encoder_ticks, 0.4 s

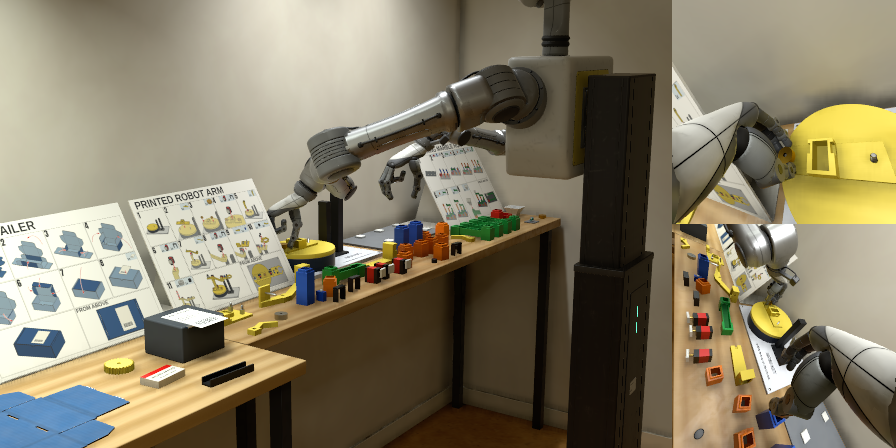R joints 41 48 -55 133 39 -74 41, 528 -87 192, 0 0 -100, 74 67 0, 53, tips 13 16 134, 26 85 136, 7 85 136, -11 44 71. L joints 56 48 -79 97 30 -76 104, 703 240 86, 0 -1 -100, -87 -49 1, 23, tips 16 -32 133, 25 -71 135, 7 -71 134, -11 -44 63. Torso joints 803. Base. Camera -759 2057 604, 57 -80 -20, -82 -58 0
2519,2596,1425,3563,2496,1210,2516,53,13,16,134,26,85,136,7,85,136,-11,44,71,2686,2592,1154,3152,2394,1182,3227,23,16,-32,133,25,-71,135,7,-71,134,-11,-44,63,803,0,0,2048

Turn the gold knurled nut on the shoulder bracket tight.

2518,2595,1424,3563,2494,1210,2516,53,13,16,134,26,86,136,6,86,136,-11,44,70,2693,2449,1241,3006,2484,880,3525,22,16,-33,133,25,-69,135,7,-72,135,-11,-43,71,804,0,0,2048
